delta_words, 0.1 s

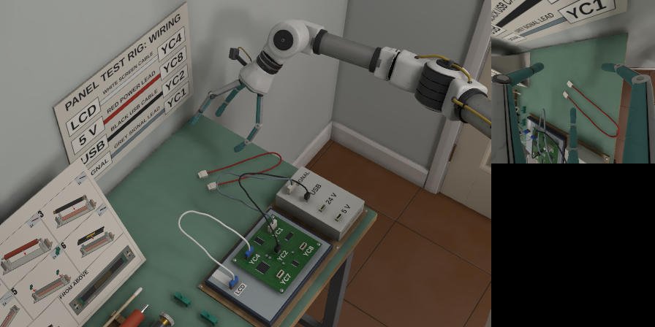R -66 1332 1197, -57 78 -23, 73 62 29, 132, tips 0 -74 200, 62 36 200, -63 36 200. Base. Camera 1437, 0 78 63, 100 0 0

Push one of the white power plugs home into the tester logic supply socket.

R left 1 down 3 near 3 tipleft 1 close 20t500511500i490494500m510494500
